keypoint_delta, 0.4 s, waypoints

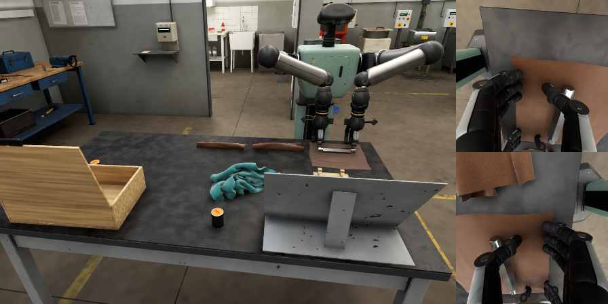R 439 644 1319, 1 100 -1, 19 0 98, 34, tips 0 -27 145, 23 26 146, 0 26 146, -23 25 147. L 597 643 1292, 1 100 1, -18 1 -98, 32, tips 0 26 145, 23 -24 146, 0 -24 147, -23 -24 146. Base. Camera 666, -1 46 89, 100 3 0

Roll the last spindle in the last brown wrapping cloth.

R500501500500500496501500505t500500500i500500500m500500500r500500500 L501503501500500504499500495t500500500i500499500m500501499r500500500 B500500500
